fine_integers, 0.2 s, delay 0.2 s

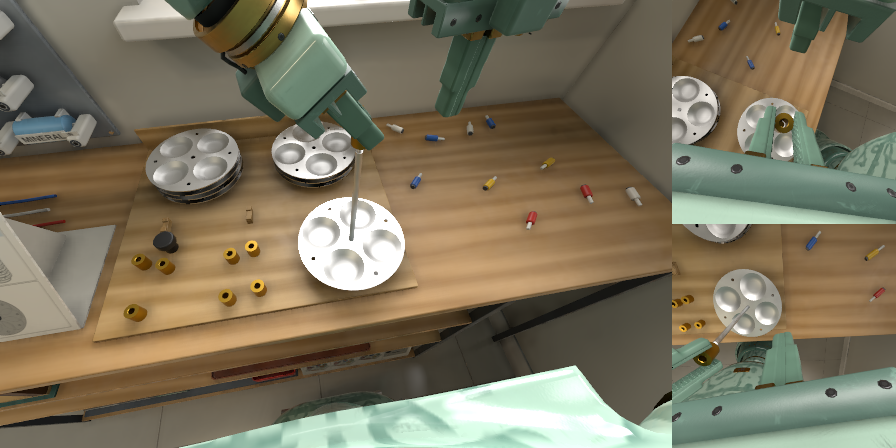R 415 -170 273, 0 0 -100, 17 -99 0, 0. L 400 -76 266, 11 -60 -79, -98 -17 0, 20. Base. Camera 180 -12 438, 54 -9 -84, -17 -99 0
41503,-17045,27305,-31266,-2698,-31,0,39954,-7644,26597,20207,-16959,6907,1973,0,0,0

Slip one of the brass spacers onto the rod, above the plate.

41493,-17026,27311,-31268,-2699,-34,19,39971,-7626,25584,20206,-16961,6918,987,-3,2,0
